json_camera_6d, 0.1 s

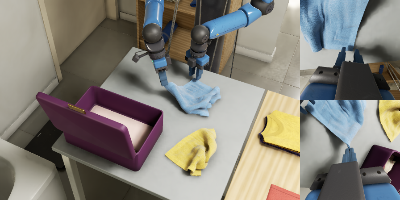R 58 -74 1577, 22 81 54, 15 52 -84, 2. L 202 -112 1701, 0 68 73, -70 -52 49, 28. Base. Camera 1225, 0 -67 -74
{"right": {"position": [0.058, -0.074, 1.577], "rotation": [0.963, -0.270, 0.005, 0.150, 0.518, -0.842], "gripper": 0.002}, "left": {"position": [0.202, -0.112, 1.701], "rotation": [-0.716, 0.514, -0.473, -0.698, -0.523, 0.489], "gripper": 0.028}, "base": [0.000, 0.000, 0.000]}

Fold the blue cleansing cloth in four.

{"right": {"position": [0.058, -0.074, 1.577], "rotation": [0.963, -0.270, 0.006, 0.151, 0.519, -0.842], "gripper": 0.003}, "left": {"position": [0.201, -0.099, 1.716], "rotation": [-0.715, 0.515, -0.473, -0.699, -0.527, 0.483], "gripper": 0.028}, "base": [0.000, 0.000, 0.000]}
